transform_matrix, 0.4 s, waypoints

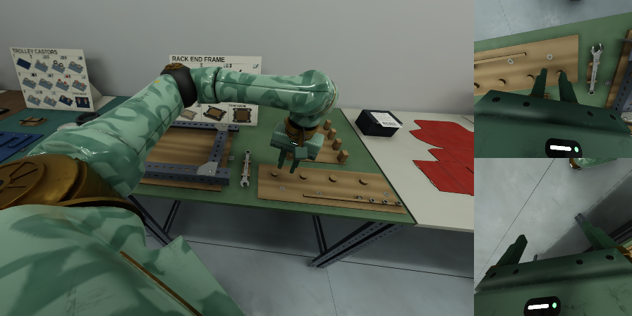R 341 -458 207, 0 -1 -100, 0 100 -1, 110. L 498 150 105, 1 1 -100, -23 97 1, 24. Base. Head 42 46. Camera 179 54 449, 51 47 -72, 67 -74 0
right matrix: -1.000 -0.002 0.001 0.341 -0.003 1.000 -0.008 -0.458 -0.001 -0.008 -1.000 0.207; gripper: 0.110
left matrix: -0.973 -0.233 0.008 0.498 -0.233 0.973 0.010 0.150 -0.010 0.008 -1.000 0.105; gripper: 0.024
base: 0.000 0.000 0.000
head: 0.739 0.800

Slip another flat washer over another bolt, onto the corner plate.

right matrix: -1.000 -0.003 0.001 0.341 -0.003 1.000 -0.007 -0.457 -0.001 -0.007 -1.000 0.207
left matrix: -0.973 -0.232 0.009 0.497 -0.232 0.973 0.002 0.140 -0.009 0.000 -1.000 0.026
head: 0.737 0.799
